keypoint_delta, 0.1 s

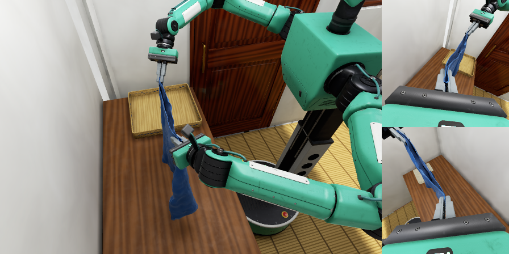R -120 552 747, -14 70 -70, -98 -1 18, 3. L -42 552 439, -50 42 75, 83 -1 56, 4. Base. Camera 1944, 1 75 67, 100 -1 0

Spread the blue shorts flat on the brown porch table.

R498499501505500499496500501 L499499499496500497503499502
